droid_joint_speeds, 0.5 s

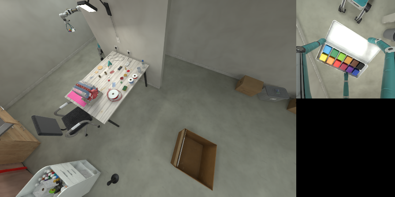R joints 85 14 -77 107 86 -103 2, 504 76 980, 0 0 -100, 0 100 0, 147, tips 0 -75 201, 70 42 200, -71 43 200. Torso joints 349. Base. Camera -346 3219 2297, -12 -43 -89, -93 37 -5

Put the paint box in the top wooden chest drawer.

[0.00, 0.00, 0.00, 0.01, 0.00, 0.00, 0.00, 0.25, 0.000, 0.000, 0.000, 0.000, 0.000, 0.000, 0.000, 0.000, 0.000, 0.000, 0.309, 0.037, 0.489]
